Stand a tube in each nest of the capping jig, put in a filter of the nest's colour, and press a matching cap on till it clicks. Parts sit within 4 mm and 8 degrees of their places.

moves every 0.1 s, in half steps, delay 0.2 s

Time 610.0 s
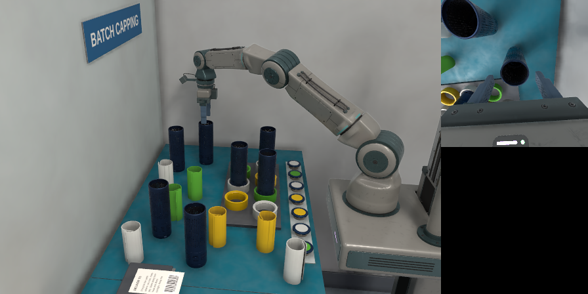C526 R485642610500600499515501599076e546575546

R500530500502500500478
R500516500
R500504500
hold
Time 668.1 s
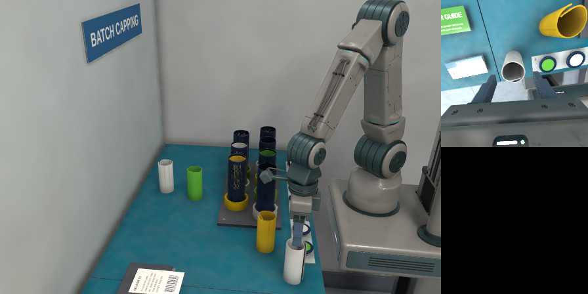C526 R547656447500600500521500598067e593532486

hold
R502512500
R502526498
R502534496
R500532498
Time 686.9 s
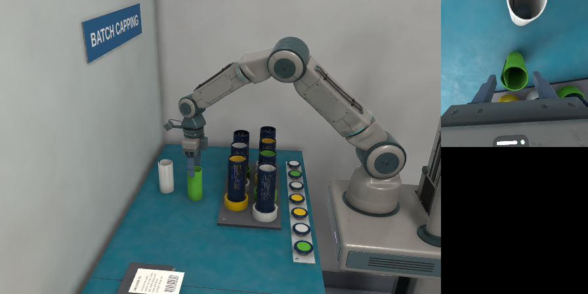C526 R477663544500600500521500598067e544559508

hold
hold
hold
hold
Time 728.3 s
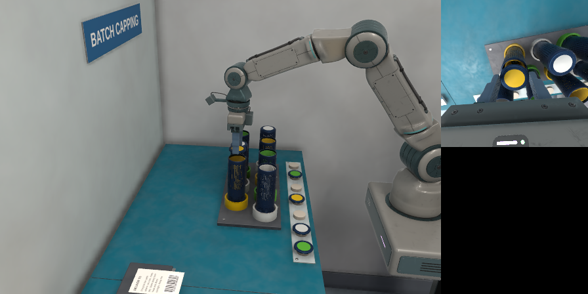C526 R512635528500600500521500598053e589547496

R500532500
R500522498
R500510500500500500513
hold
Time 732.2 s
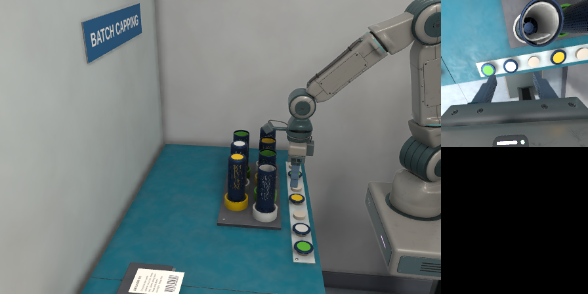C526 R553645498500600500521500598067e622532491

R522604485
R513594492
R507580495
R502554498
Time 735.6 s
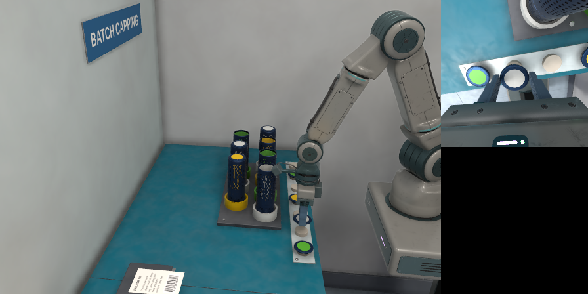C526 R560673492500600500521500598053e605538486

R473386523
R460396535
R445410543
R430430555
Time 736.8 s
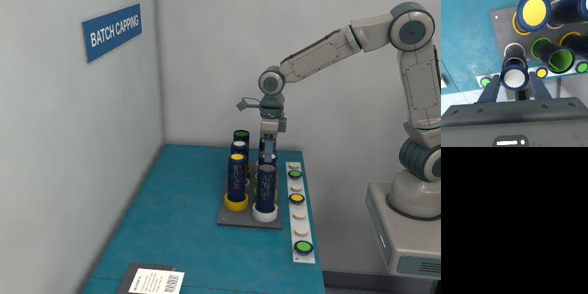C526 R535634513500600500520500598053e610536491

R500500500
hold
hold
R500512498
R500526498
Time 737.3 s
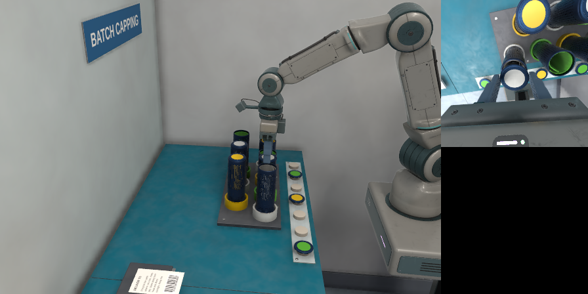C526 R534635513500600500521500598053e610536491

R500534498
R500532500
R500522500
R500510500500500500513
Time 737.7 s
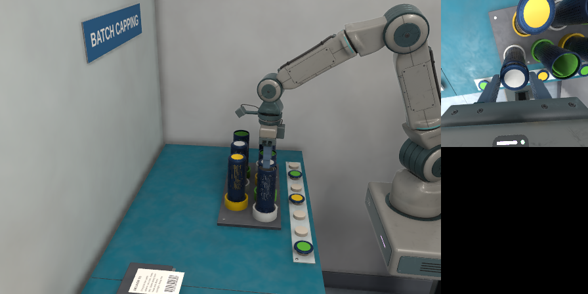C526 R534639513500600500521500598053e608537490

hold
R500500500
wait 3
R502486500
R502476500500500500460
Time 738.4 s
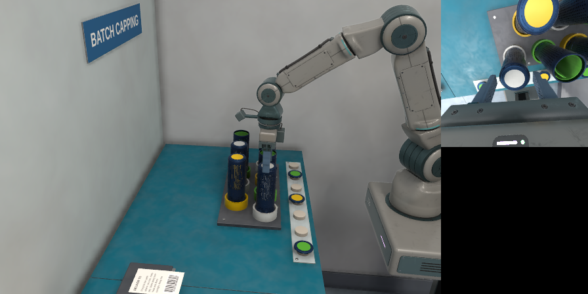C526 R534642513500600500521500598066e606537490

R502478500
hold
hold
R500502500
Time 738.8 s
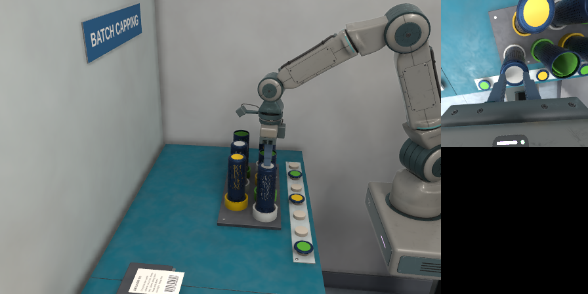C526 R535639513500600500521500598026e608536490

R500510500
R500518500
R500524500
R500522500
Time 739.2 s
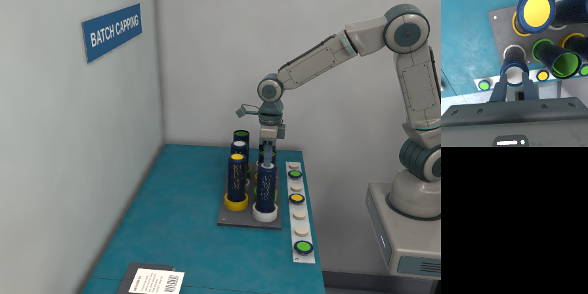C526 R535639513500600500521500598026e608537490

R500518500
R500522500
hold
hold
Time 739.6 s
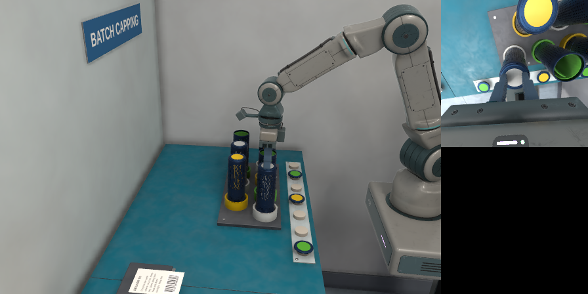C526 R535642513500600500521500598026e606537490

R500508500
R500492500
R503468494
R508448487500500500540
R519452472500500500540
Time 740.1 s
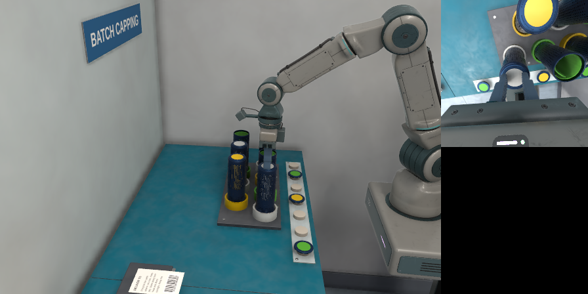C526 R535642513500600500521500598026e607537490

R527472454500500500533
R536500433
R545522420
R548542416
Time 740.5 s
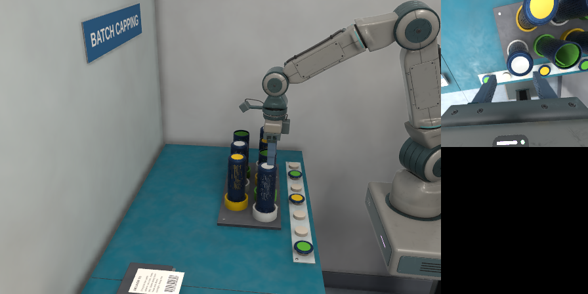C526 R538633508500600500521500598067e614534490

R548552416
R545562420
R543570422
R538580431
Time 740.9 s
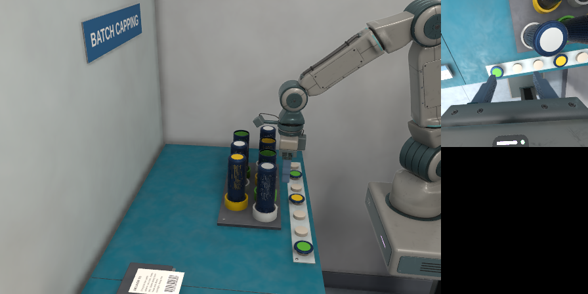C526 R546639493500600500521500598067e620532489

R535588437
R528596452
R522598461
R513590476
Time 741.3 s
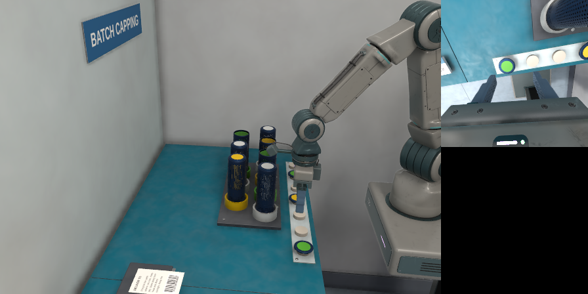C526 R555656477500600500521500598067e616534483

R507578487
R503554496
R502534498
R500516500
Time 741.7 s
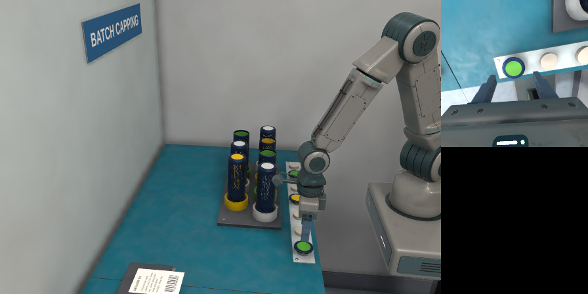C526 R558674471500600500521500598067e604540476

R500506500
hold
hold
hold
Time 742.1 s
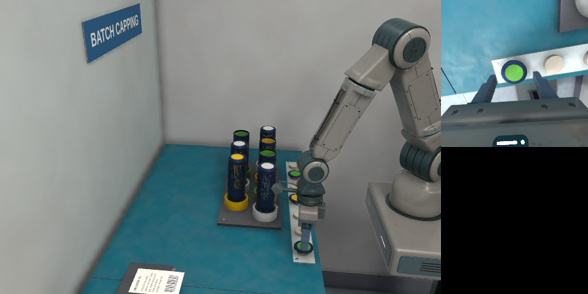C526 R558679471500600500521500598067e600542475

R500512500
R500522500
R500530500
R500528500
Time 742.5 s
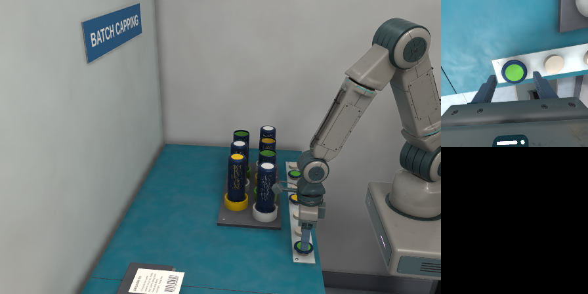C526 R558679471500600500521500598067e600543475

R500518500
R500508500
R500502500
hold
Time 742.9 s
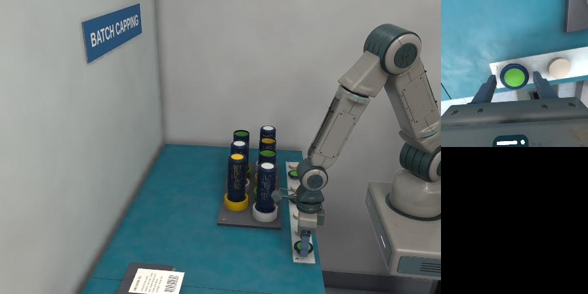C526 R558684471500600500521500598067e595546474

hold
R500500500500500500482
hold
hold
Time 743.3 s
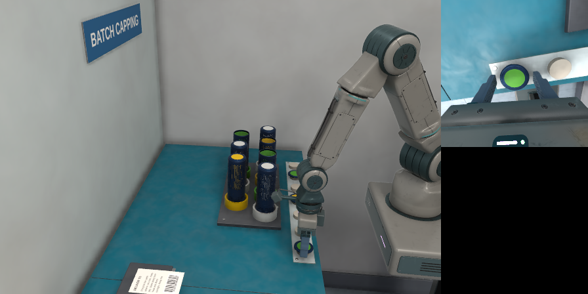C526 R558685471500600500521500598067e595546474

hold
hold
R500500500500500500494
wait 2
R500486500
R500470502
R498440504e553470504
R499418508
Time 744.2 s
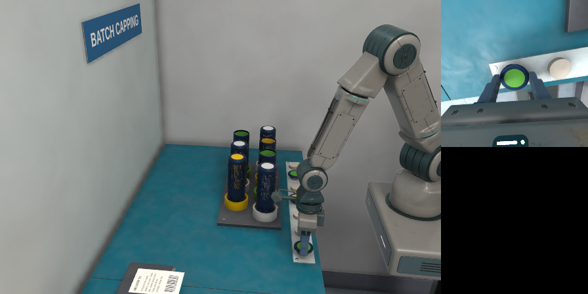C526 R558684471500600500521500598053e596545474

R495400513
R493394523
R488394536
R486400548
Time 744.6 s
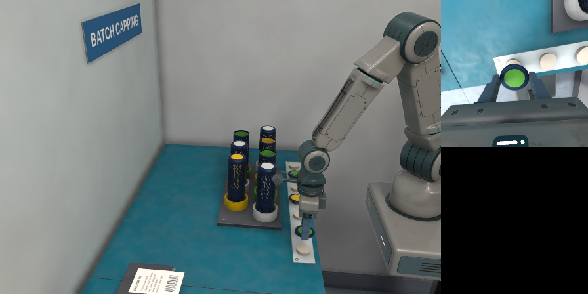C526 R558669472500600500521500598053e609538477

R481410563
R479422575
R474434586
R471446592
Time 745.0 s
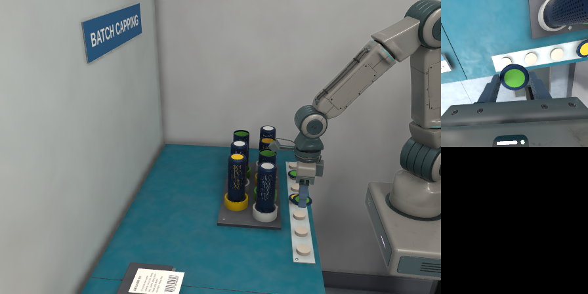C526 R555649481500600500521500598053e622532486

R470460600
R468472605
R469480607
R466484605
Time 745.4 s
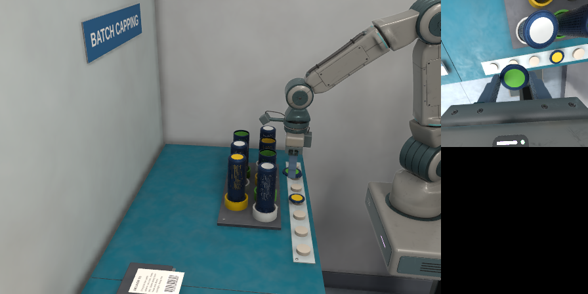C526 R549637499500600500521500598053e624532491

R469486607
R468488605
R473496592
R477502573
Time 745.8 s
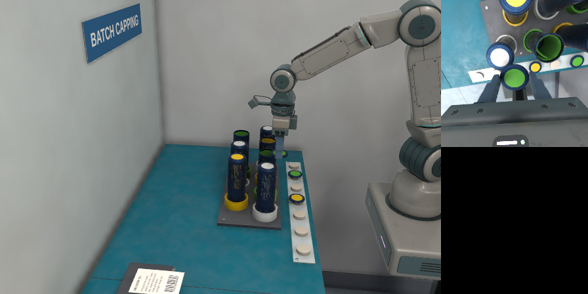C526 R543634521500600500521500598053e616534494

R484510548
R491512529
R497510510
hold
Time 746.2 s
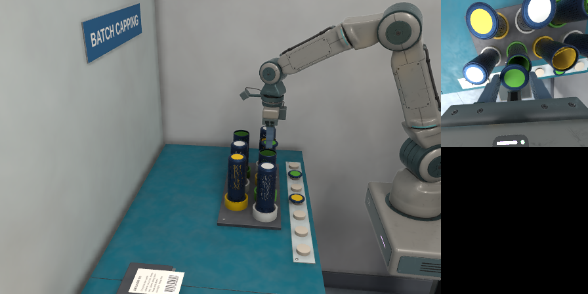C526 R538634536500600500521500598053e607537497

hold
R500500500
hold
R500506502
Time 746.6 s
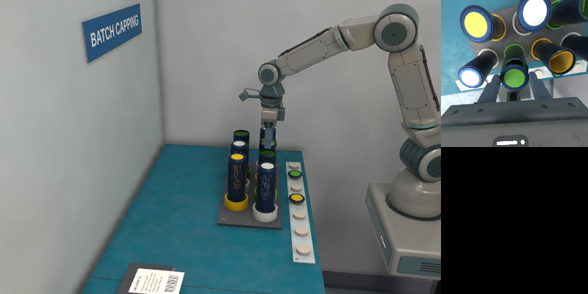C526 R538635538500600500521500598053e606537497

R498520502
R498530502
R500534500
R500526500
R500516500e489504493
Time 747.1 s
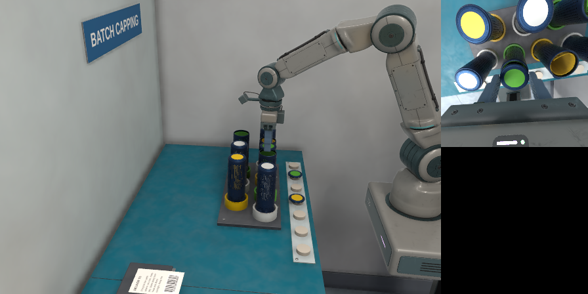C526 R538638538500600500521500598053e604538498

R500506500500500500513
hold
hold
hold
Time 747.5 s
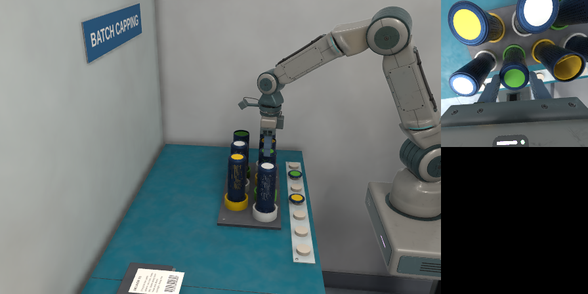C526 R538642538500600500520500598058e602539497

hold
hold
R500486500
R500476500500500500460
R500478500
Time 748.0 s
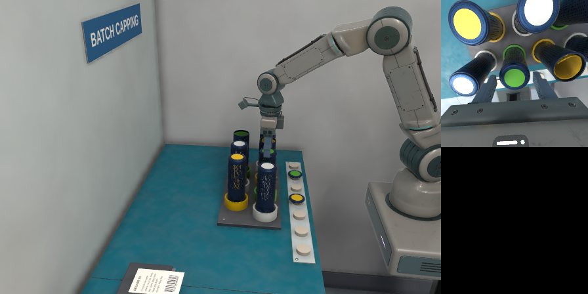C526 R538642538500600500521500598066e602539497

hold
hold
R500502500
R500510500
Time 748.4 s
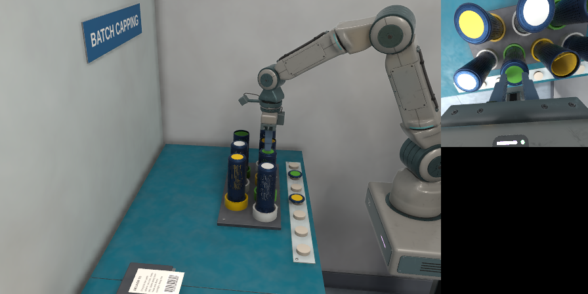C526 R538639538500600500521500598026e604538497

R500520500
R500524500
R500522500
R500518500
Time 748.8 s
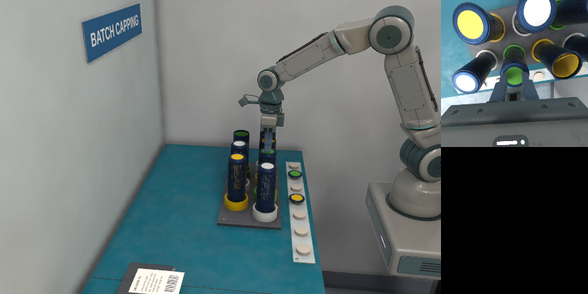C526 R538640538500600500521500598026e603539497

R500522500
hold
hold
R500508500
R502492500
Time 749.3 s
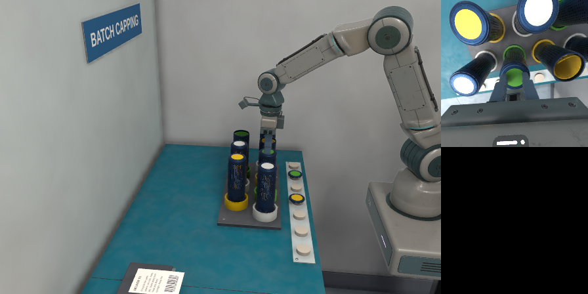C526 R538642538500600500521500598026e602539497

R508474499
R520460498
R538476495
R554506494500500500540
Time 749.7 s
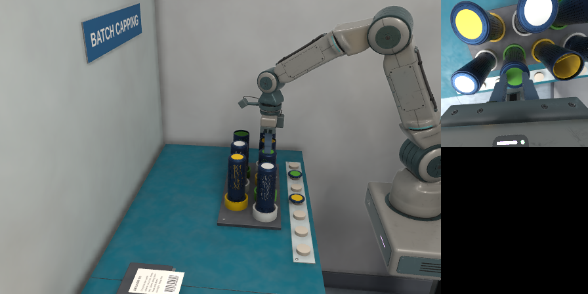C526 R538640538500600500521500598026e604538497

R569540492500500500540
R581564488500500500527
R577584489
R565596490
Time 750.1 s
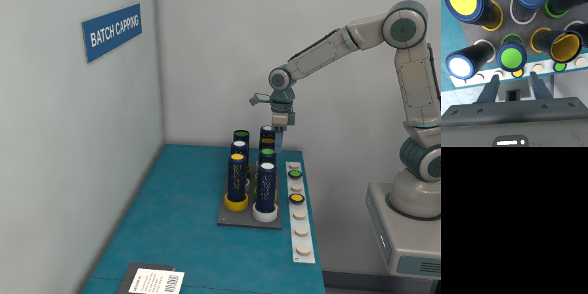C526 R546638537500600500521500598056e612535497

R549606492
R536610496
R522602497
R512588499
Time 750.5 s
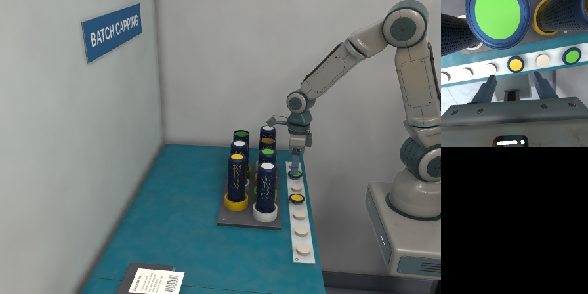C526 R562658535500600500521500598068e610535498

R506562499
R502538500e469518512
R500516500e484510504
Re494504501
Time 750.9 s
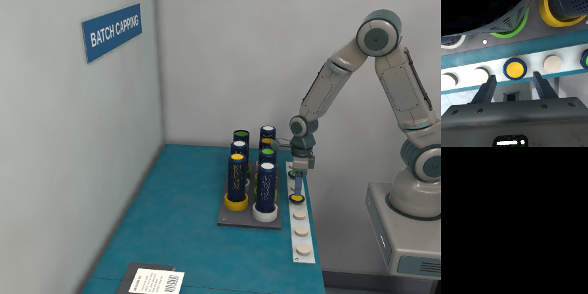C526 R565676534501600500521500598068e597542503

R500500500
hold
hold
R498512502
R498524502
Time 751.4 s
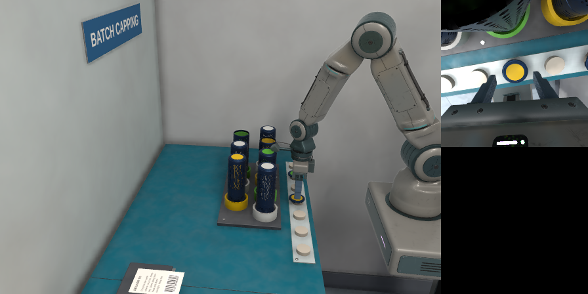C526 R565678534500600500521500598068e596543503

R498530502
R500526500
R500518502
R500510500
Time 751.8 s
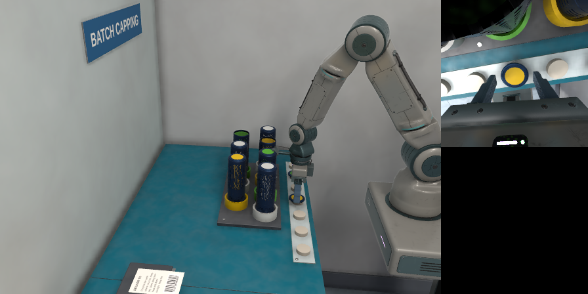C526 R565682535501600500521500598068e593545505

hold
hold
R500500500500500500482
hold
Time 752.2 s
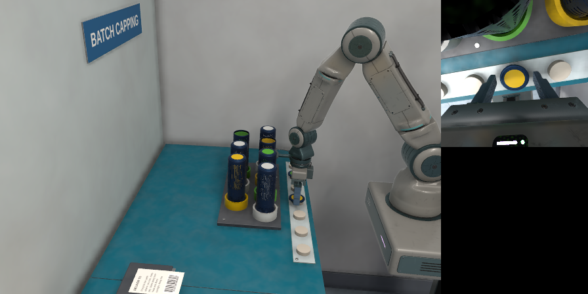C526 R565685535500600500521500598068e591546507

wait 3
R500500500500500500494
hold
hold
R500486500
R500470500
R500440502
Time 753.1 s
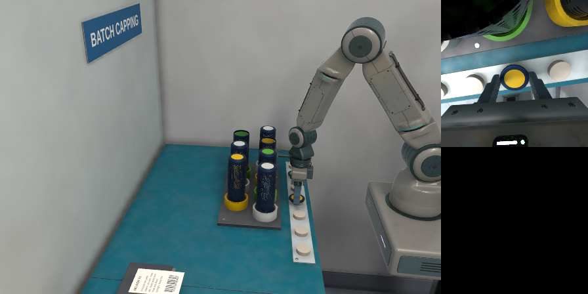C526 R565685535500600500521500598053e591546507

R497418504
R491400511
R488394516
R479394525
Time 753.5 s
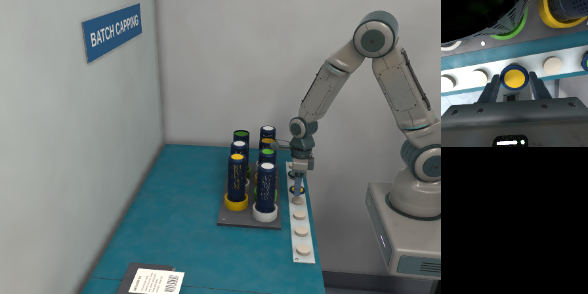C526 R564674535500600500521500598053e599541502

R474398533
R465404544
R456410552
R447420559
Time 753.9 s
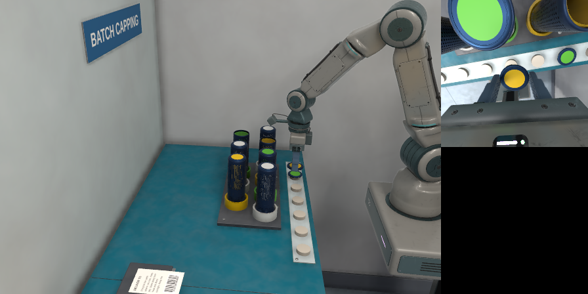C526 R561656538500600500521500598053e612535499

R443432565e463516509
R443446565
R447460561
R456484552
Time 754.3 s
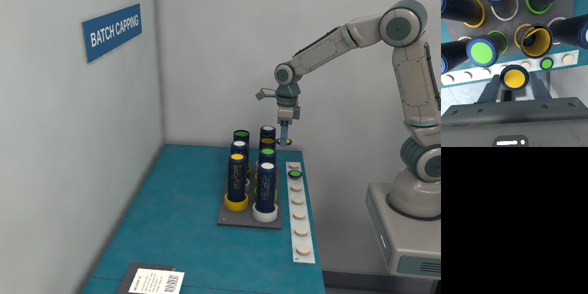C526 R552638549500600500521500598053e610536501

R467504540
R481518522
R491522509
R498516502
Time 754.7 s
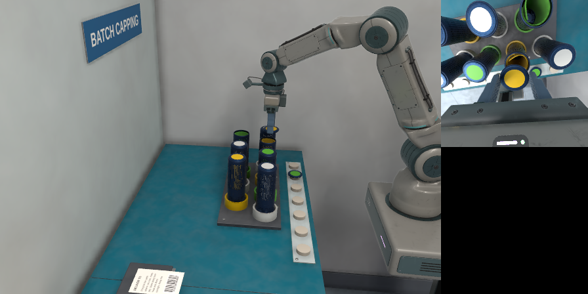C526 R542632561501600500521500598053e601540505

hold
hold
hold
R500512500
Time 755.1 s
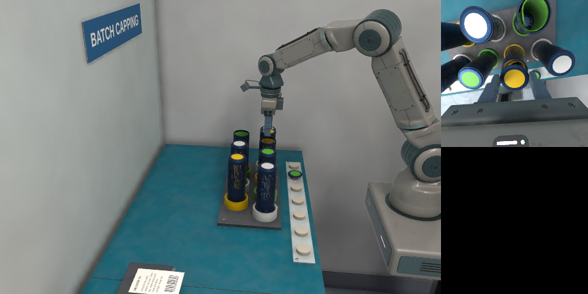C526 R541635563500600500521500598053e598542506

R498526500
R498534500
R498532500
R500520500
R500510500500500500513
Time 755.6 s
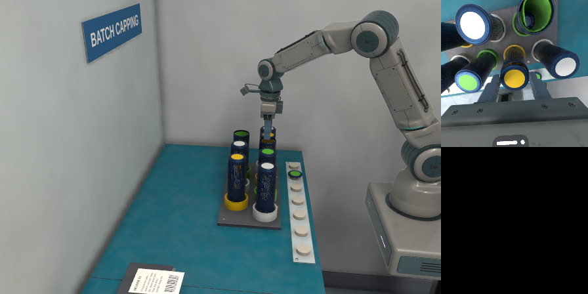C526 R540638563500600500521500598053e597543506

hold
hold
hold
hold
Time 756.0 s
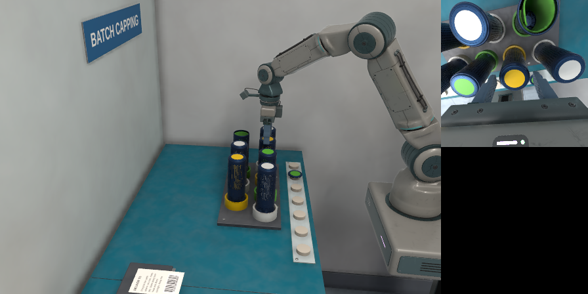C526 R540642563500600500521500598066e595543507

hold
R502486500
R502476500500500500460
R502478500
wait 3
